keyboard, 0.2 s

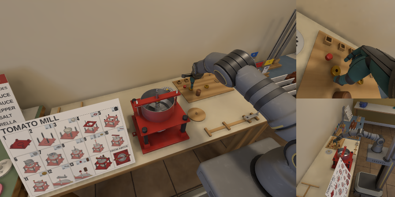R 252 575 736, 0 100 0, 21 0 98, 31, tips 13 9 105, 13 69 105, 5 37 62. Base. Camera 1409, -4 68 73, 100 6 0

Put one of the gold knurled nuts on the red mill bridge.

> d1 f2 x1 thumb 1 2 0 index 0 -3 0
